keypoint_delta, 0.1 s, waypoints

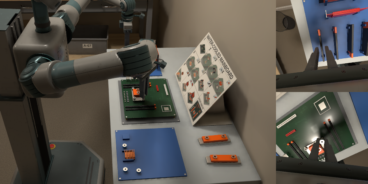R 60 942 1195, 0 100 0, -54 0 -84, 17. L -34 940 1654, 0 100 0, 10 0 -99, 23. Base. Camera 1863, 2 61 79, 100 -4 0

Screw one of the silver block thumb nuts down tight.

R500499500506501487497501514 L500500501 B500500500
